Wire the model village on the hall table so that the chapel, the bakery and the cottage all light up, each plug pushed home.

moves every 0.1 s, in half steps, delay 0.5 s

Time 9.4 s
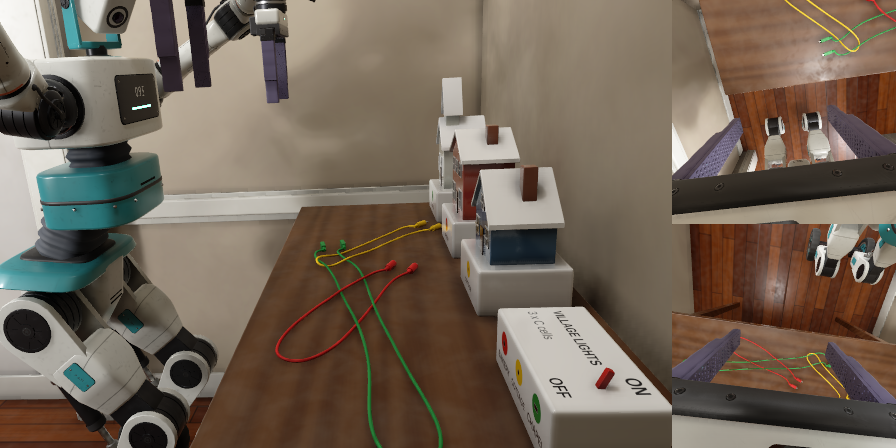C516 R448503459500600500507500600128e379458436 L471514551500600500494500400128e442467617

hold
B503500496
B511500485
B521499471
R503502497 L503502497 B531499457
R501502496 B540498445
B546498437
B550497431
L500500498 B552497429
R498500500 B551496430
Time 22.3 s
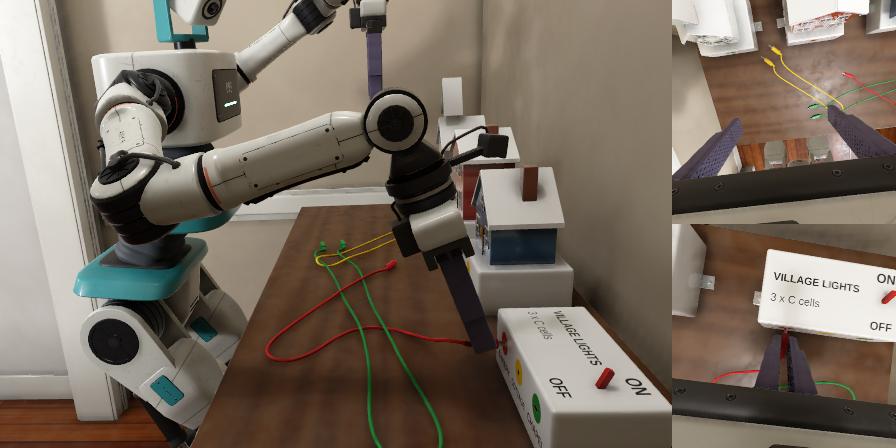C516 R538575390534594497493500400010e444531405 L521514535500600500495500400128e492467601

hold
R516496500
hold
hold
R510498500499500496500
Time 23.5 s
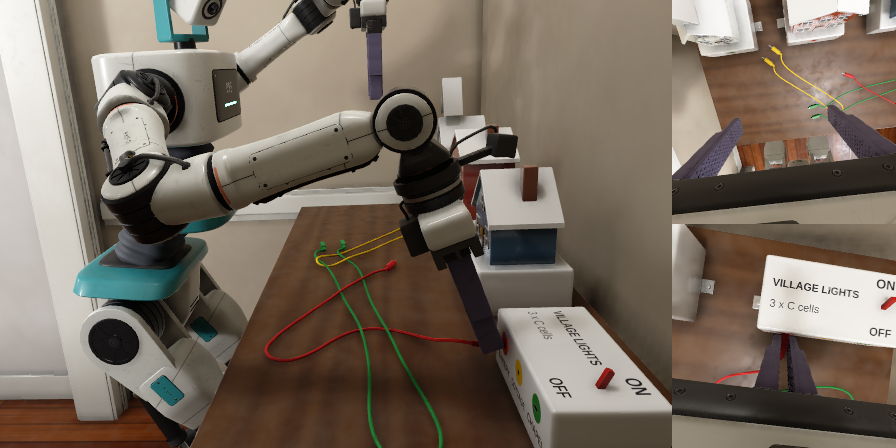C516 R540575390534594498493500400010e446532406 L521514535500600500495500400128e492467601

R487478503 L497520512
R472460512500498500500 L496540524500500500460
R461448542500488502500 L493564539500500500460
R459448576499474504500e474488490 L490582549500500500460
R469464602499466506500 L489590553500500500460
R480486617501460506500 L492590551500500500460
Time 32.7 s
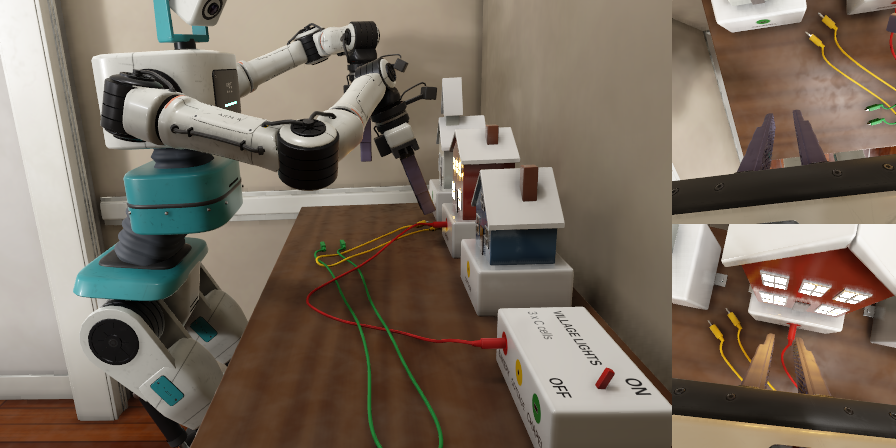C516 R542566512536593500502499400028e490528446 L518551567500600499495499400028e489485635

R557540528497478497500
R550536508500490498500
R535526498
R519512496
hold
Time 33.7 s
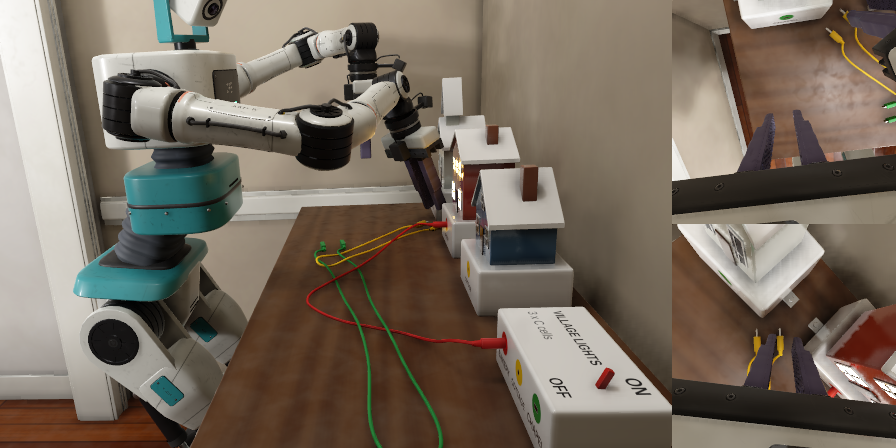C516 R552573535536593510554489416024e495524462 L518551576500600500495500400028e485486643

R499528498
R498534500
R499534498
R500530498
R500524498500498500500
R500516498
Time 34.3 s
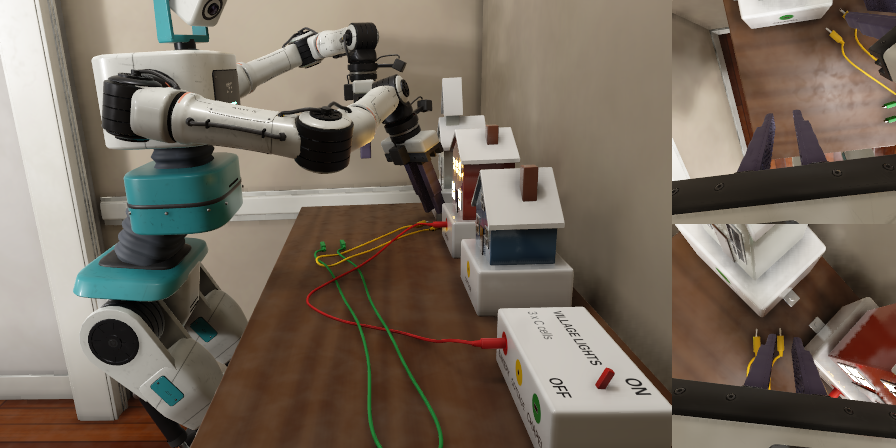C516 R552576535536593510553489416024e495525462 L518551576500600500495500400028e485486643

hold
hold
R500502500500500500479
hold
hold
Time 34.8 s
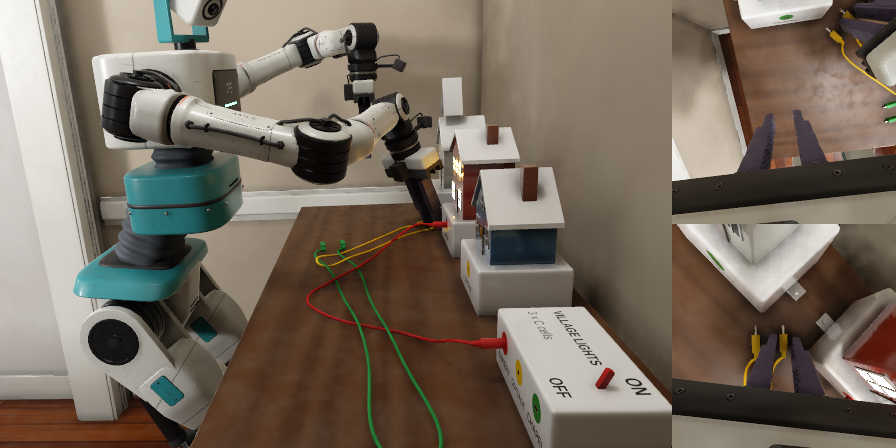C516 R552584535536593510554489417021e494529461 L518551576500600500495500400028e485486643

hold
R500500500
hold
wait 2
R490480500
R475458500500502500500
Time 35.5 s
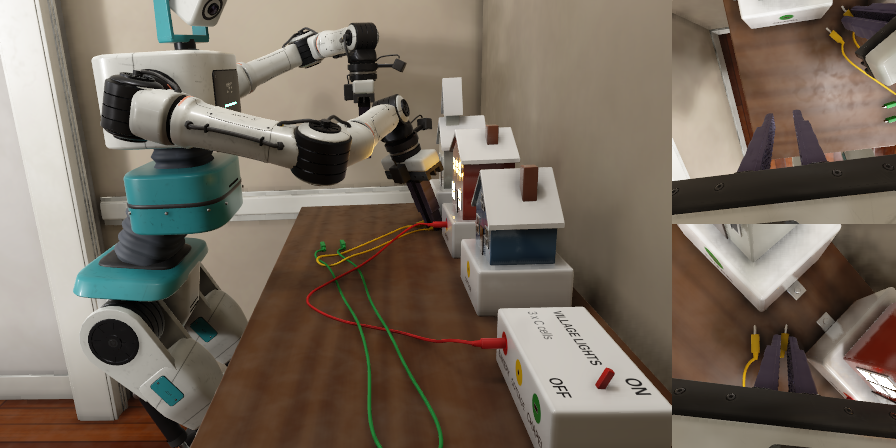C516 R552584535536593510554488417011e494530461 L518551576500600500495500400028e485486643

R449442498500504500500
R429440489500506502500
R435450455501510502500
R453462421503516503500
R471472398503520505500
R479478392503520505500
R484480389503522505500
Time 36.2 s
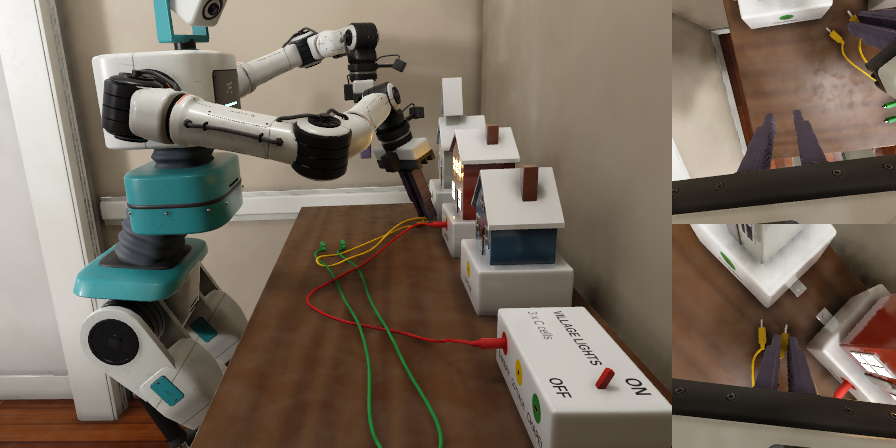C516 R546576534536593510553489416011e494527459 L518551576500600500495500400028e485486643

R486484390501524502500
R486488390501524502500
R484494389503524503500
R484502389503524503500
R484506389503524503500
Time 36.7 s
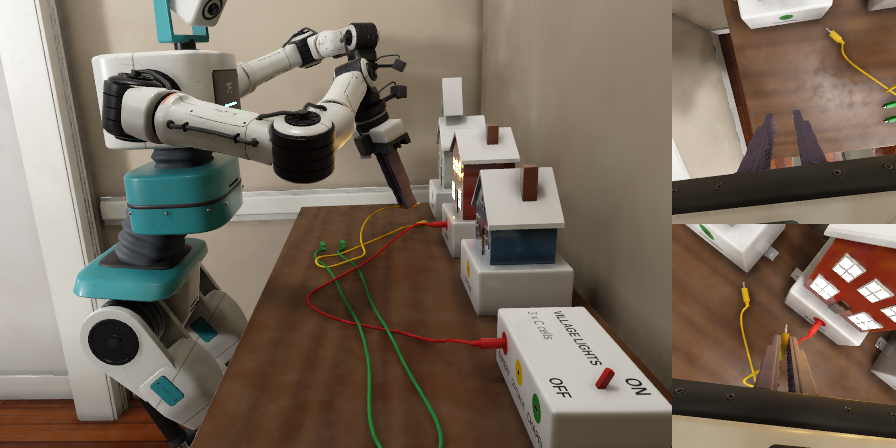C516 R534566513536593508540492409011e487524439 L518551576500600500495500400028e485486643

R486510390504524501500
R487512392502522500500
R491518393502520500500
R502526400502520500500
R526536428502516500500
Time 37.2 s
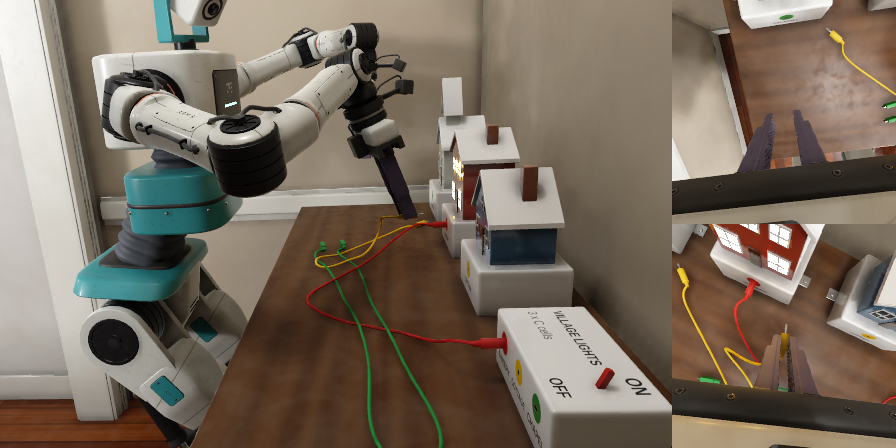C516 R530563483536593503519496402011e470523418 L518551576500600500495500400028e485486643

R546542462500512500500
R548534487
R538518497
R521504499500500498500
R508500500
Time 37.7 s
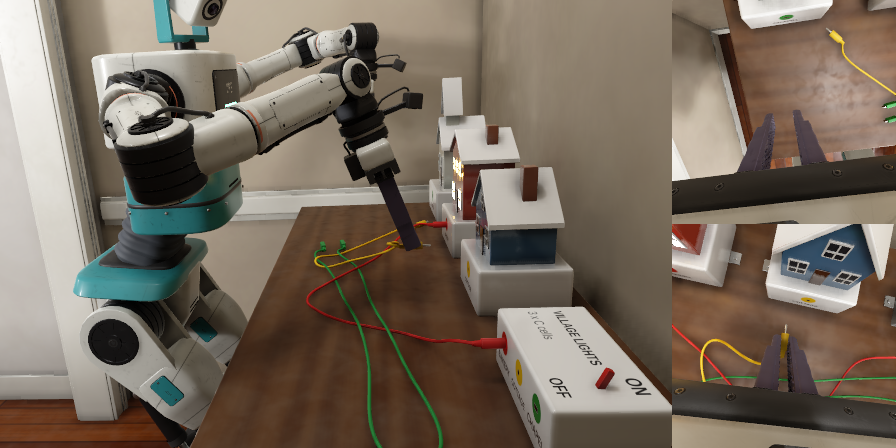C516 R528568453535594499498500400011e449521405 L518551576500600500495500400028e485486643

hold
hold
hold
R504498501
R508496500
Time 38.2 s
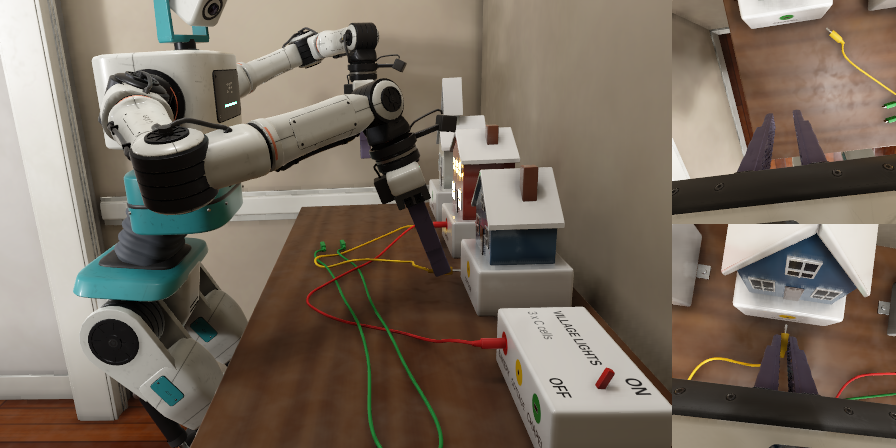C516 R538575448535594497493500400011e454524407 L518551576500600500495500400028e485486643

R510498500
R510498500
R511500498
R511500498
R510500500
R513500499
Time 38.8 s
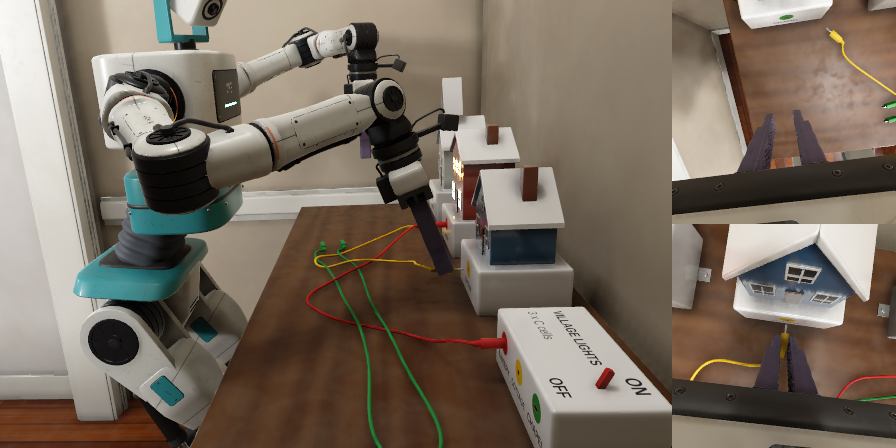C516 R539575448535594498493500400011e454524408 L518551576500600500495500400028e485486643

R515500499
R515498499499500496500
R515498499
R519498498
R521496499499500494500
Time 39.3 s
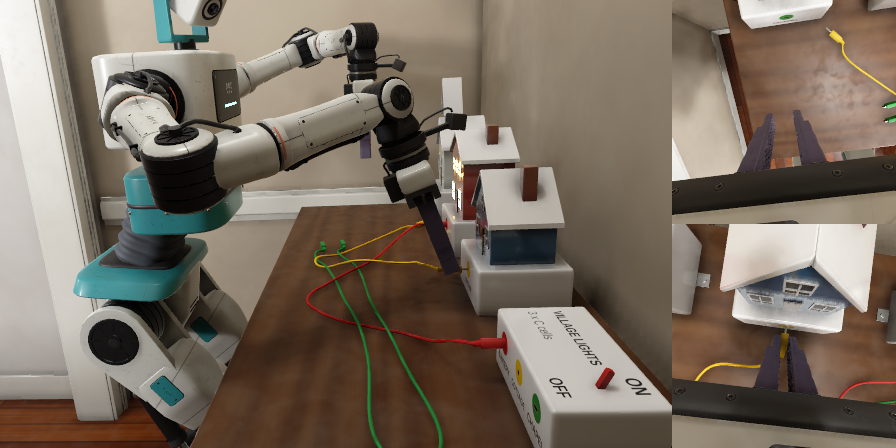C516 R541575447534594498493500400011e456525409 L518551576500600500495500400028e485486643

R523496497
R519496498
hold
hold
R508498500501500496500
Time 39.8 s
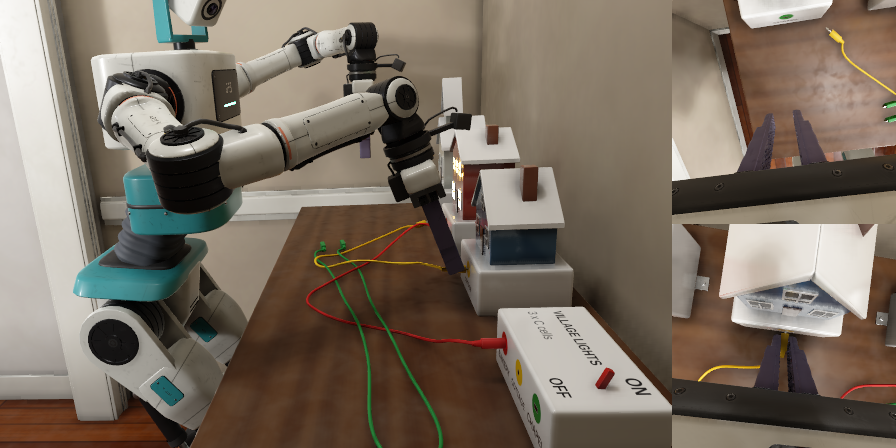C516 R543575447534594497493500400011e458525410 L518551576500600500495500400028e485486643

R502500500500500498518
R502500500
hold
hold
hold
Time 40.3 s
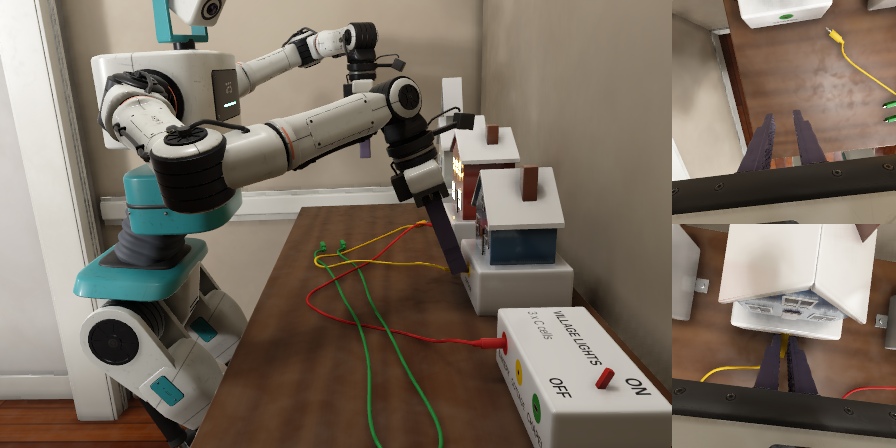C516 R544575447534594497493499400011e458525410 L518551576500600500495500400028e485486643

hold
R496498501
R485482503
R475462508
R467448535500494500500
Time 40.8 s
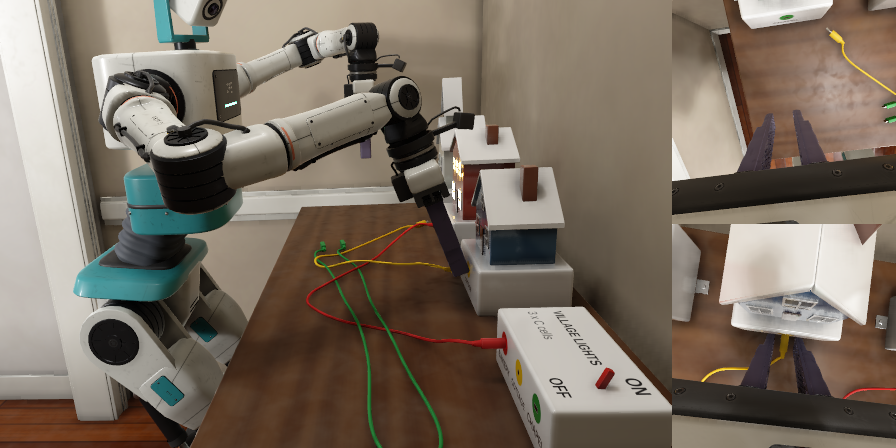C516 R544574447535594497493500400029e458525410 L518551576500600500495500400028e485486643

R464448565501486502500
R472464590501480504500
R485484603499476504500e552494531
R492496609499474504500
R494498612501472502500
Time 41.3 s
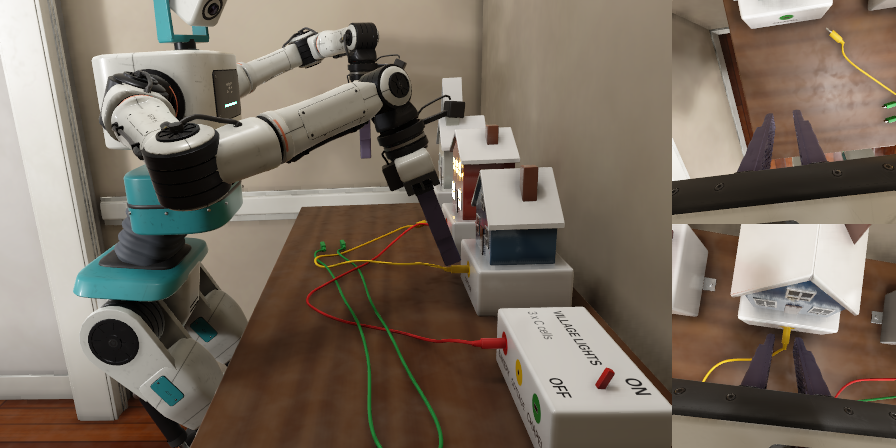C516 R540569449535594497493500400029e457524409 L518551576500600500495500400028e485486643

R494500612501472502500
R496500610500470500500
R496500610502470500500
R494502610502470500500
R494502612502470499500
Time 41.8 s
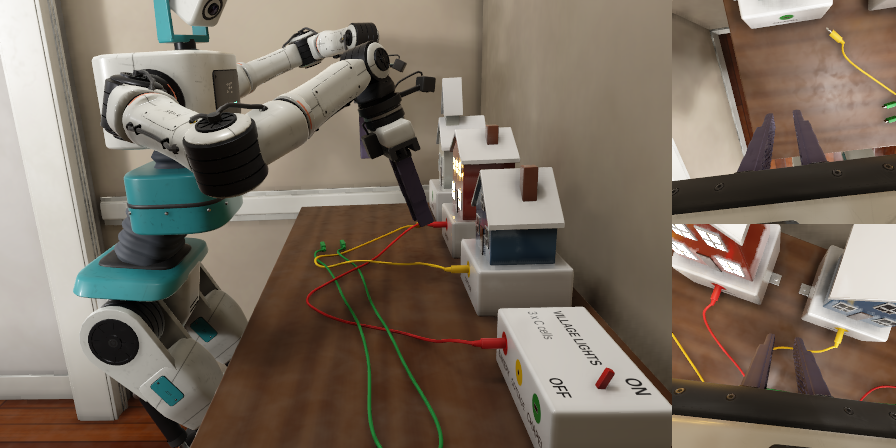C516 R534562476533594504515500401029e467522415 L518551576500600500495500400028e485486643

R496502612503470497500
R496504610503472497500
R499506607502474499500
R512514604502476499500
R529524593503480497500
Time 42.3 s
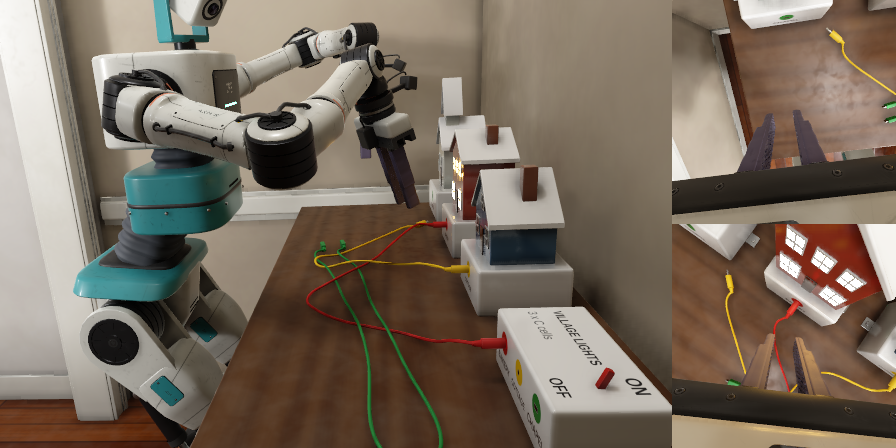C516 R532562506529595514542500409029e482523431 L518551576500600500495500400028e485486643

R545534560501486496500
R557540528501492496500
R550536508502496499500
R537524499
R519512496
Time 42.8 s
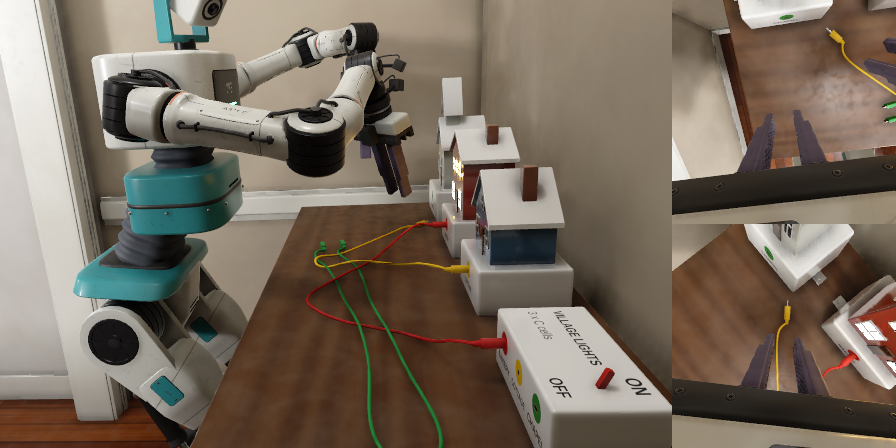C516 R533565536526594522563501423029e492524451 L518551576500600500495500400028e485486643

R507504498
hold
hold
R500508498
R498518500
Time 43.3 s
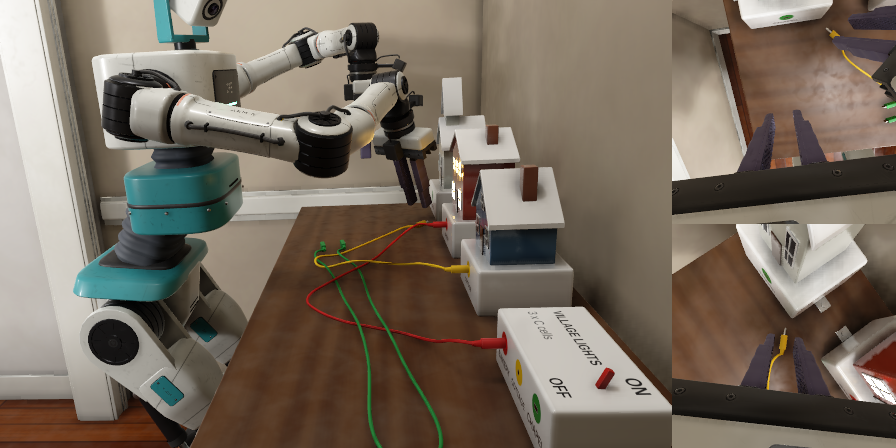C516 R545573542526594524568500426029e495526461 L518551576500600500495500400028e485486643

R498530500
R498536500
R500534500
R498530501
R498522501
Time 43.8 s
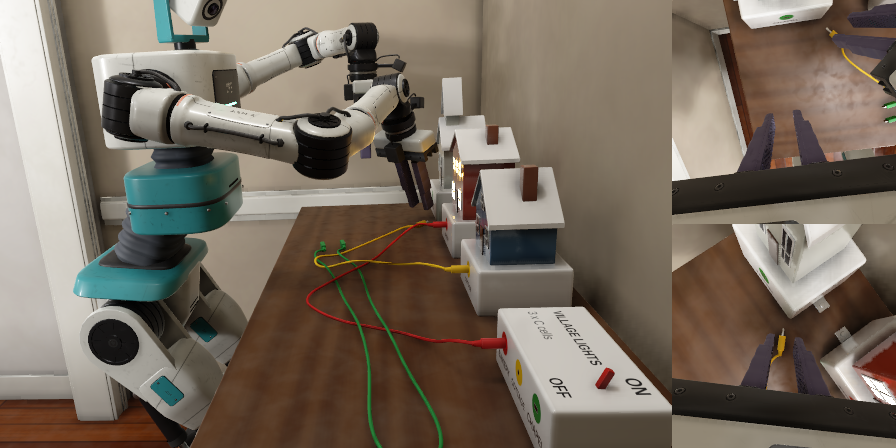C516 R545575542526593524568500426029e494527460 L518551576500600500495500400028e485486643

R500514500
R500508500
hold
hold
R500500500500500500471
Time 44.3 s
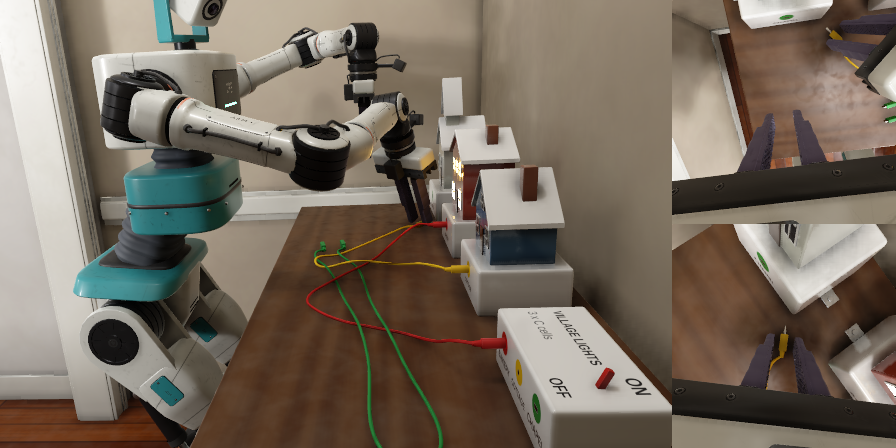C516 R545583542526593524568500426029e493531460 L518551576500600500495500400028e485486643

hold
hold
hold
hold
hold
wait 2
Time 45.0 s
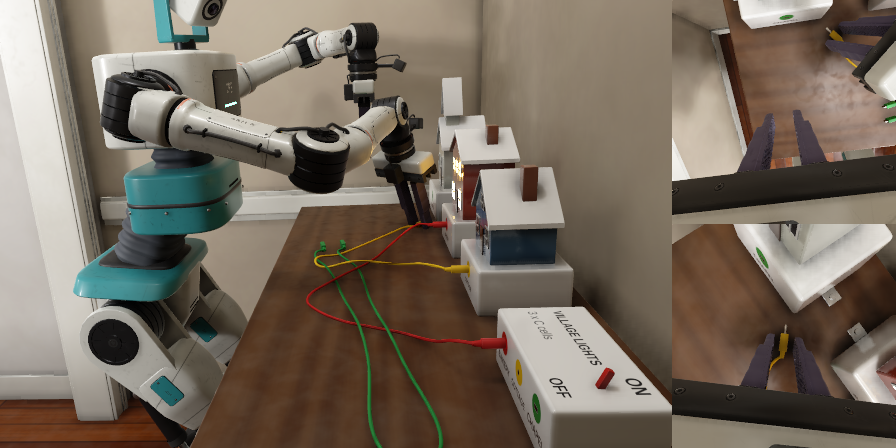C516 R545585542526593524567500426029e493532460 L518551576500600500495500400028e485486643

R489480502
R473456502
R448442496
R428442483500504502500
R438456448500508502500
R460470412497510503500
R479480392499512504500
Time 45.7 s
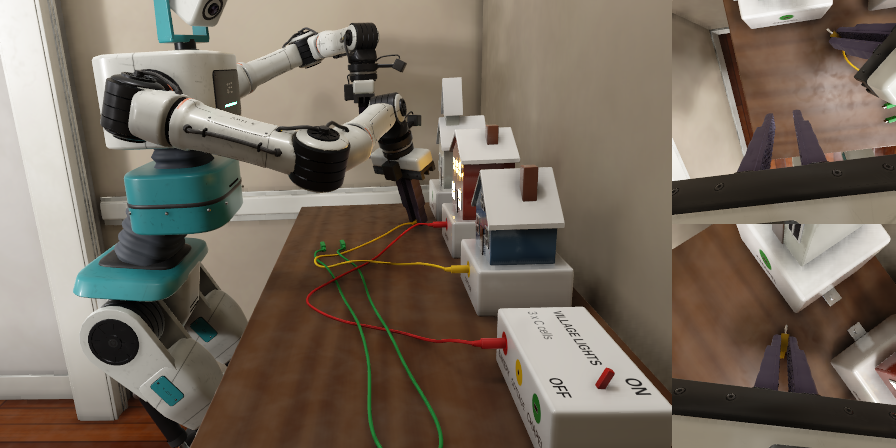C516 R543582542527593524567500426011e493532459 L518551576500600500495500400028e485486643

R488486386499512504500
R491490385497514503500
R493490385497516503500
R493488385498516501500
R493488385500516502500
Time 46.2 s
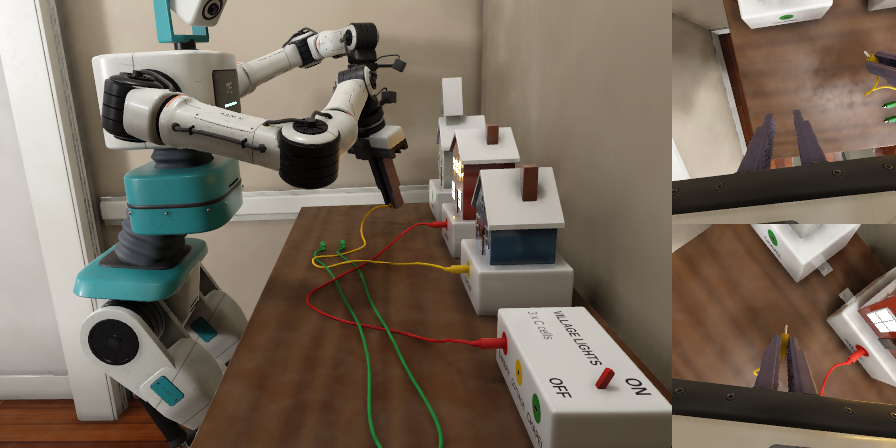C516 R529569529528593523563500422011e490527447 L518551576500600500495500400028e485486643

R492488387500516502500
R492490387498516501500
R492490387498518501500
R492490387498518501500
R492492387498518501500
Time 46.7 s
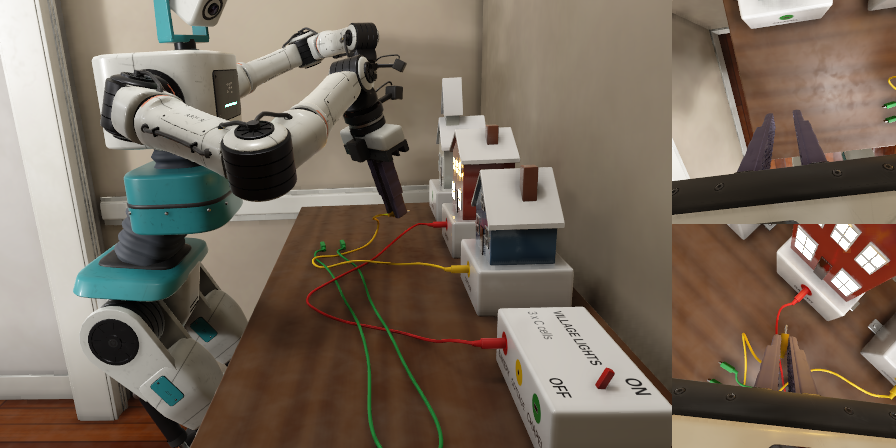C516 R527566497529594518551500414011e475525424 L518551576500600500495500400028e485486643

R492496387500518500500
R493500385500518500500
R493504385498518500500
R492506387498518500500
R492506387498518500500
